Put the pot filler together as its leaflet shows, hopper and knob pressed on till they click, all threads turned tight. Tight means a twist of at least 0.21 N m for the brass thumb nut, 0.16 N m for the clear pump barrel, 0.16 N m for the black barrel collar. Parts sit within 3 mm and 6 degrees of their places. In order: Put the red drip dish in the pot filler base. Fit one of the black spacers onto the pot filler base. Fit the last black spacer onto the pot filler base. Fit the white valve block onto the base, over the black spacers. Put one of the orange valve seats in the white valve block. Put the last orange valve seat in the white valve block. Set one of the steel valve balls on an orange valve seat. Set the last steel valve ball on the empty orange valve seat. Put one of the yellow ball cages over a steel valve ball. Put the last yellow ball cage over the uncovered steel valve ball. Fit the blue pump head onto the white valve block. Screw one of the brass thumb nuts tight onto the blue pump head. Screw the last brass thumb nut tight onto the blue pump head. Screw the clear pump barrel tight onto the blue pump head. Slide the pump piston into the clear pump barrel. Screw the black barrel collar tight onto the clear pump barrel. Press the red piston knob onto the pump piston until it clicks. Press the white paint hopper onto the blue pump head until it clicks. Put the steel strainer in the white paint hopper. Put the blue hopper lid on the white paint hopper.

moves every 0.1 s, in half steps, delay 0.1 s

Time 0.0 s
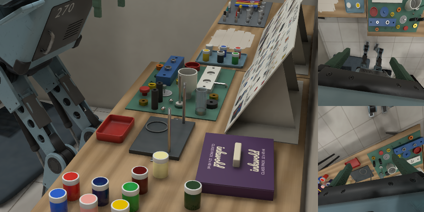C527 R463608615500600499547501588110e406567566 L490590685500600499454499411110e516554755

hold
B500500506
B500500520
B500500538
B500500552
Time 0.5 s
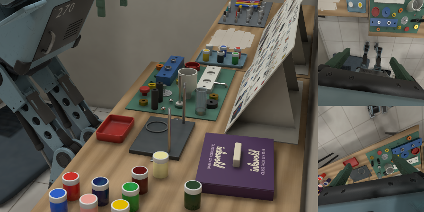C527 R466608618500600499544501590110e409567566 L491590688500600499457499410110e515554758

B500500558
B500500554
B500500543
B500500524
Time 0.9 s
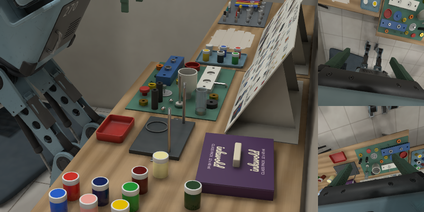C527 R479608630500600499528501596110e431567569 L493590703500600499472499404110e505554775

hold
hold
hold
hold
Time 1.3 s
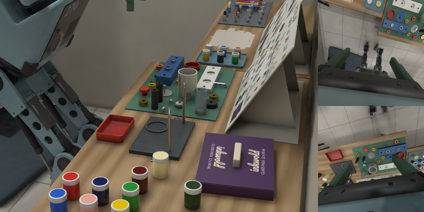C527 R481608631500600499526501597110e437567571 L492590705500600499475499403110e502554780

hold
R517508514500506500460 L504500516
R537518528500512500460 L509500534
R557534545500518500460 L516500558
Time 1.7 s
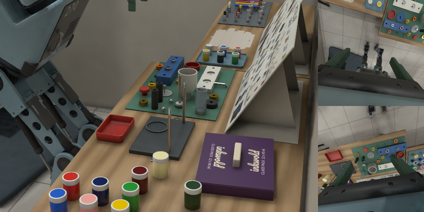C527 R483610633500600499529501596096e438567571 L493590707500600499474499403110e502555781

R569546555500520497471 L521500575
R572558558500522497500e568506551 L521500583
R572564558500524497500e567510555 L523500585
R571568554500522497500e565520556 L521500581
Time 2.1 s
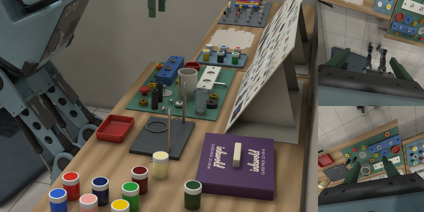C527 R498620644500600499543501590060e452567581 L497590723500600499475499403110e500560794

R571572554500522497500e562528556 L519500575
R568572554501522499500e558532558 L516500558
R567576552501520499500e554536559 L511500540
R562580548500520497500e548538559 L506500520
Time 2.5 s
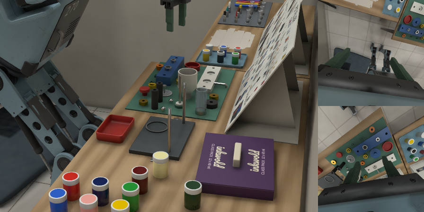C527 R513635655501600498557501582060e466573593 L501590738500600499475499403110e495566808

R560584545500520497500
R555586541500518497500
R545584534500514497500
R531572523501508499500
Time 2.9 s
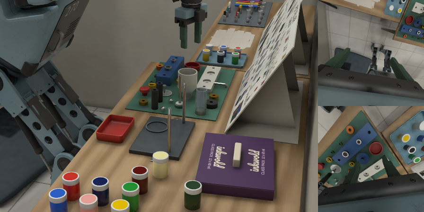C527 R526653664502600498568501573060e476582606 L502590739500600499475499403110e494567809

R516554510501504499500
R506530503
hold
hold
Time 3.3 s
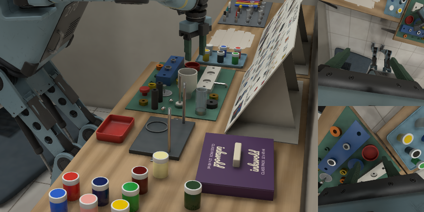C527 R529663667502600498570500571060e479590611 L502590739500600499475499403110e494567809

hold
R497512503499500501500
R493524504
R490534504499500501500
R492536503499500501500
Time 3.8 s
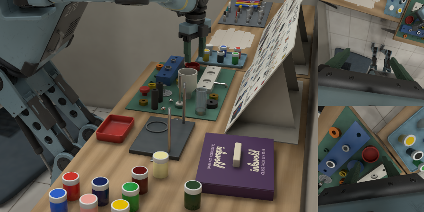C527 R528666667502600497570501571060e479591612 L502590739500600499475499403110e494567809

R494536503
R499530501
R500516500
hold
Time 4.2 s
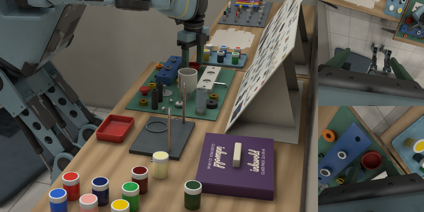C527 R527673668501600496570502572060e480595613 L502590739500600499475499403110e494567809

hold
R500500500
hold
R500500500500500500489
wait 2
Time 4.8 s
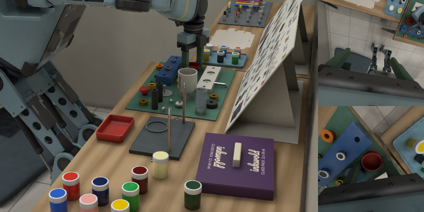C527 R527674668501600497570502571057e480596613 L502590739500600499475499403110e494567809

hold
R500492500
R500476500500500500496
R499452493e496464493
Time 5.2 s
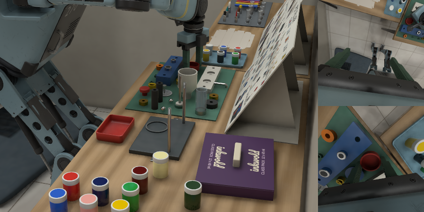C527 R527672667501600497570502571052e480595613 L502590739500600499475499403110e494567809

R494428483500502500500e490452482
R490418462500504500500
R484426434499508501500
R480440412499510501500
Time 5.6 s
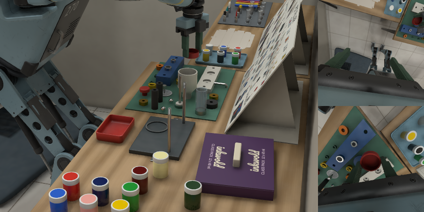C527 R525657662502600497571501570051e477587608 L502590739500600499475499403110e494567809

R476452402500510500500
R474462398500512500500
R474470395499512501500e443478429
R474476395499512501500
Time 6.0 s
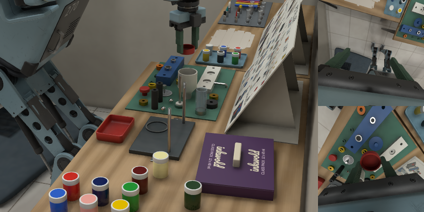C527 R520648641501600496577501564051e467581591 L502590739500600499475499403110e494567809

R473480394500512500500
R473486391500512500500
R473490391499512501500
R474496393499514501500e438504452
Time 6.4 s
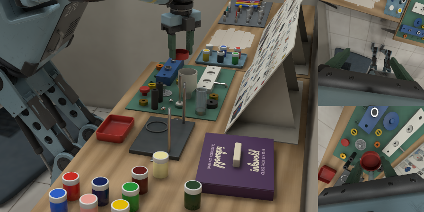C527 R513644618501600497583501556051e453579577 L502590739500600499475499403110e494567809

R474500393499512501500e436504456
R473502391500512500500e436510459
R473506391499512499500e438514463
R474514393499512499500e443518469
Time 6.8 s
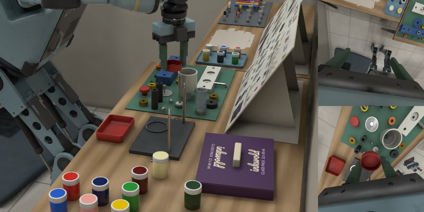C527 R507644595500600497587502549051e439581567 L502590739500600499475499403110e494567809

R474520393500512500500e448522473
R476530397499512501500e453520479
R476542402497512500500
R480556418499510499500
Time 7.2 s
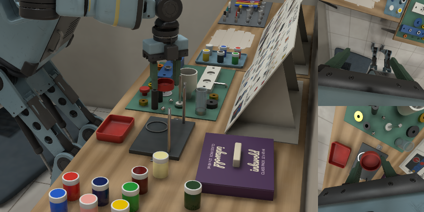C527 R501649572500600496591502540051e427585561 L502590739500600499475499403110e494567809

R484574439500508500500
R491574466
R497560489
R500538500
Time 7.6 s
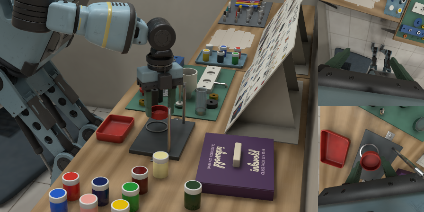C527 R498664561499600496593502536051e423591559 L502590739500600499475499403110e494567809

R501518501
R500504500
hold
hold
R496504501
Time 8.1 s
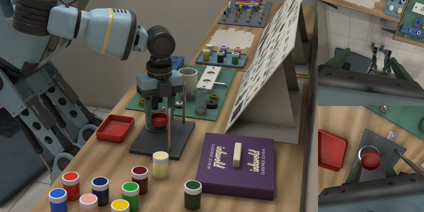C527 R498667561499600496593502536051e424593559 L502590739500600499475499403110e494567809

R490508504
R489512506
R490512504
R494514503
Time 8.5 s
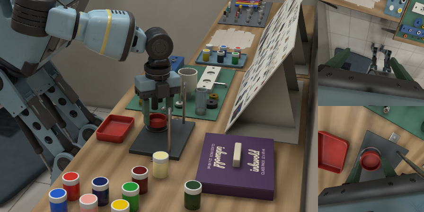C527 R496669562499600496593502536051e423594559 L502590739500600499475499403110e494567809

R497516500501500501500
hold
R500506500
hold
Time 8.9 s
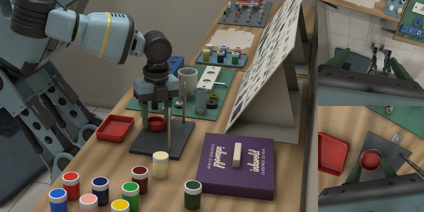C527 R495671562499600496593502536052e423594559 L502590739500600499475499403110e494567809

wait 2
R499504501
hold
R499504499
hold
R500504497
R501504499
hold
R501504501
hold
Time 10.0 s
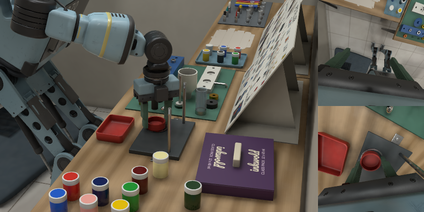C527 R495671562499600496593502536051e423594559 L502590739500600499475499403110e494567809

R500504503e500496500
R499504501e497494500
R497504500
hold
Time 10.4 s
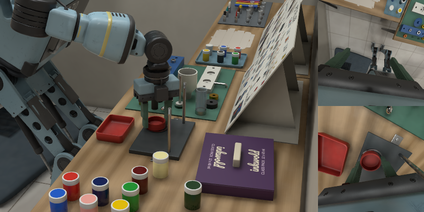C527 R495671562499600497593502536051e423594559 L502590739500600499475499403110e494567809

hold
R499504499
hold
hold
R500504497
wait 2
R503504497
hold
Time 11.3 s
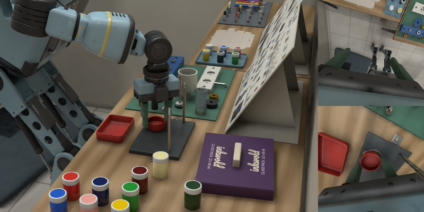C527 R495671562499600497593502536051e423594559 L502590739500600499475499403110e494567809

R501504501
R500504503
R499504504
R496504501
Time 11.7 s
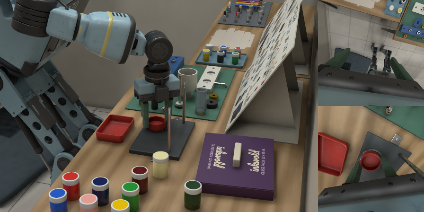C527 R496671562499600496593503536051e423594559 L502590739500600499475499403110e494567809

R494504500
R493504499
R494504497
R496504496
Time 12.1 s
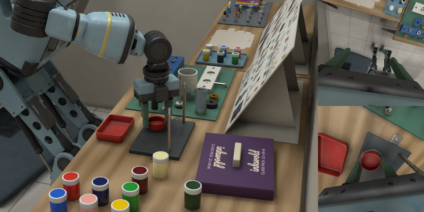C527 R496671562500600497593501536051e423594559 L502590739500600499475499403110e494567809

R497504494
R499504496
hold
R499506499
R497504500
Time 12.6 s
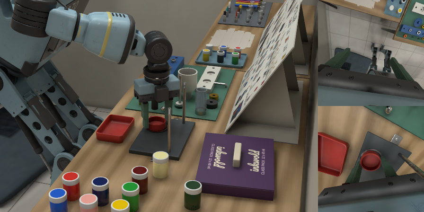C527 R496671562499600497593502536051e423594559 L502590739500600499475499403110e494567809

hold
R496504499
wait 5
R500500500500500500500
hold
hold
hold
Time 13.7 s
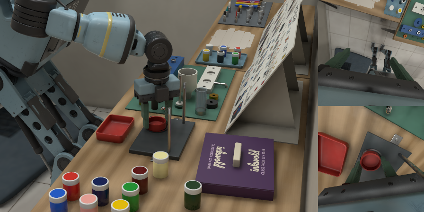C527 R496671562499600496593502536051e423594559 L502590739500600499475499403110e494567809

R500500500500500500510
hold
hold
hold
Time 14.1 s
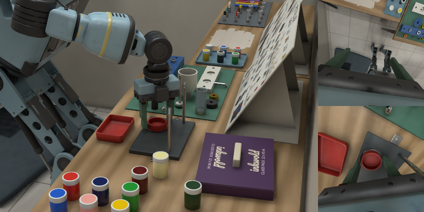C527 R496671562499600496593502536061e423594559 L502590739500600499475499403110e494567809

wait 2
R499486499
R496468501
R497444514500498500500
R497432531
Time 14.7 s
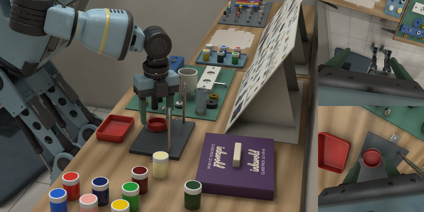C527 R495667563500600497593502537061e422593559 L502590739500600499475499403110e494567809

R497432551500496500500
R495444568500496500475
R495458582500494500500e511480506
R495472588501494501500e520478508
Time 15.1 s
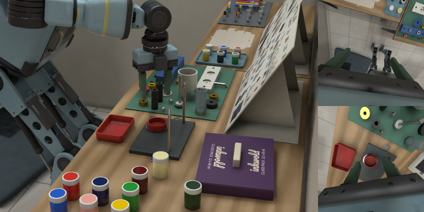C527 R495653575500600496592501539050e420589559 L502590739500600499475499403110e494567809

R493490586501494501500
R495506576500494500500
R497520554
R499526530
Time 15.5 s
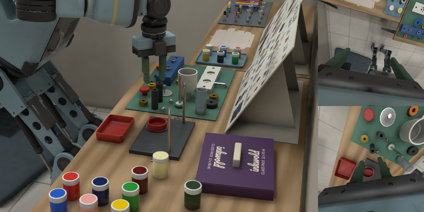C527 R494652592500600496590502543036e425586560 L502590739500600499475499403110e494567809

R500518511
hold
R499502499
hold
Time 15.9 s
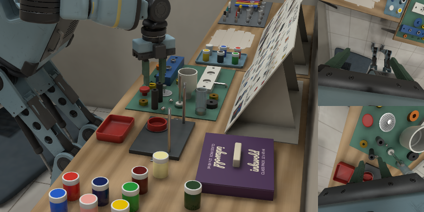C527 R494655594500600496590501543036e427587561 L502590739500600499475499403110e494567809

hold
hold
R501518499501500501500
R503536497
R503544497
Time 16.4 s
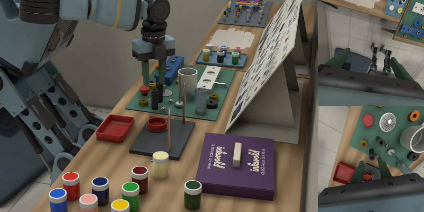C527 R494656594500600497590502543036e427588561 L502590739500600499475499403110e494567809

R500540500
R500524500
hold
hold
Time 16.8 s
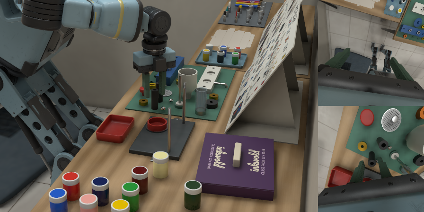C527 R494664594499600497590502543036e429591561 L502590739500600499475499403110e494567809

hold
R499500501500500500476
hold
hold
hold
